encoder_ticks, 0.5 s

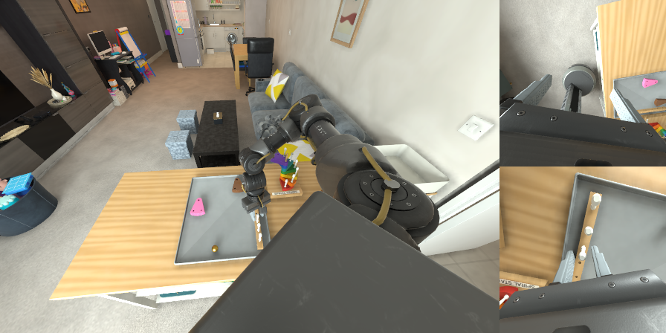R joints 83 51 -122 118 -59 -11 -13, 342 -340 86, -17 4 -98, 25 97 0, 32. L joints 137 40 -125 120 -71 29 -170, 450 299 429, 0 0 -100, 44 -90 0, 110. Torso joints 916. Base. Head -45 45. Camera 108 -58 755, 50 -50 -71, -71 -71 0
2990,2630,654,3386,1372,1922,1896,32,3611,2501,628,3410,1240,2382,116,110,916,0,0,2048,1536,2559

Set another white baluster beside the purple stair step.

2990,2630,654,3386,1372,1922,1896,0,3611,2501,628,3410,1240,2382,116,110,916,0,0,2048,1537,2559
